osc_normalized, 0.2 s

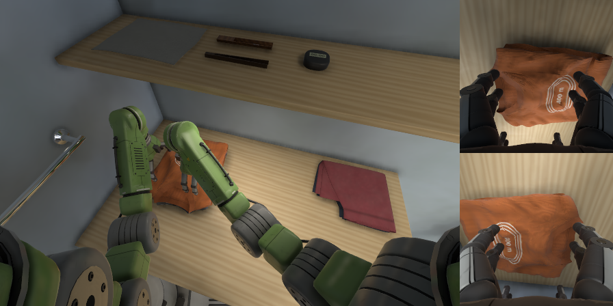R 468 125 145, 9 -2 -100, -96 25 -9, 120, tips 18 -68 146, 18 68 146, -18 68 147, -18 -68 146. L 522 286 146, 9 -2 -100, 96 -25 9, 121, tips 19 68 146, 18 -68 147, -18 -68 146, -18 68 147. Base. Head 0 54. Camera 106 2 795, 58 0 -81, 0 -100 0

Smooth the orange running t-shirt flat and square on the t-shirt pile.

[0.000, 0.019, 0.000, 0.000, 0.000, 0.000, -0.60, 0.000, 0.076, 0.002, 0.000, -0.075, -0.004, 0.000, -0.070, 0.000, 0.000, 0.075, -0.005, 0.001, 0.024, 0.000, 0.000, 0.000, 0.000, -0.61, 0.000, -0.085, 0.002, 0.000, 0.069, 0.003, 0.000, 0.075, 0.003, 0.000, -0.068, 0.003, 0.000, 0.000, 0.000, 0.000, 0.000]
